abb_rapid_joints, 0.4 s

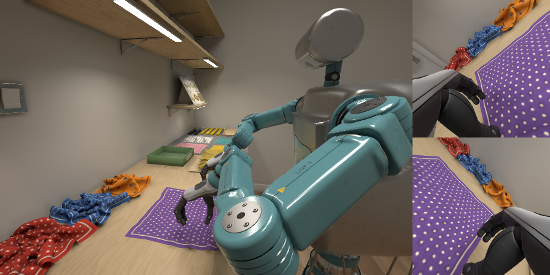R joints 75 45 -91 132 27 -84 86, 437 -136 845, 2 0 -100, 100 7 2, 53, tips 15 13 124, 21 81 125, 4 81 125. L joints 66 38 -81 128 23 -98 90, 449 131 845, 3 1 -100, -99 -15 -3, 53, tips 16 -13 124, 21 -81 125, 4 -81 125. Torso joints 260. Base. Camera 313 657 1220, 19 -96 -22, -98 -20 1
T_ROB_R: MoveAbsJ [74.5,45.3,-90.7,131.9,26.6,-84.4,85.8], vmax, fine, tool0;
T_ROB_R: g_MoveTo 52.6;
T_ROB_R: Set_thumb [15.0,13.0,124.1];
T_ROB_R: Set_index [21.2,80.6,125.3];
T_ROB_R: Set_middle [4.0,80.7,125.3];
T_ROB_L: MoveAbsJ [66.1,38.1,-80.9,127.9,23.1,-97.7,89.6], vmax, fine, tool0;
T_ROB_L: g_MoveTo 53.2;
T_ROB_L: Set_thumb [15.6,-12.7,124.0];
T_ROB_L: Set_index [21.2,-80.7,125.3];
T_ROB_L: Set_middle [3.9,-81.2,125.0];
Set_torso [260.0];
Set_base [0.0,0.0,0.0];

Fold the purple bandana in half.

T_ROB_R: MoveAbsJ [76.5,41.9,-89.0,122.6,29.4,-81.4,84.0], vmax, fine, tool0;
T_ROB_R: Set_thumb [15.1,13.2,123.9];
T_ROB_R: Set_index [21.2,80.7,124.8];
T_ROB_R: Set_middle [4.0,80.7,124.9];
T_ROB_L: MoveAbsJ [68.0,41.5,-79.4,122.4,26.1,-86.4,80.3], vmax, fine, tool0;
T_ROB_L: g_MoveTo 51.1;
T_ROB_L: Set_thumb [15.6,-13.7,124.0];
T_ROB_L: Set_middle [3.9,-79.7,125.0];
Set_base [0.0,-0.2,0.0];
